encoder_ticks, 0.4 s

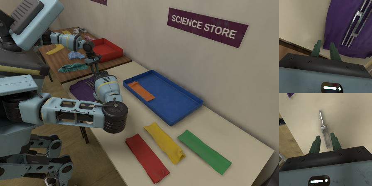R joints 108 47 -88 121 80 -88 -16, 428 -185 52, 0 1 -100, 100 0 1, 33. L joints 122 40 -104 86 98 -71 -36, 581 220 58, 3 -14 -99, -99 -17 0, 29. Torso joints 372. Base. Camera 105 -842 714, 53 58 -62, 75 -66 2
3272,2581,1050,3425,2954,1047,1866,33,3438,2503,862,3029,3159,1241,1640,29,372,0,0,2048

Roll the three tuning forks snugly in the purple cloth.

3255,2588,1041,3421,2930,1058,1863,33,3430,2500,861,3027,3152,1250,1659,29,372,0,0,2048
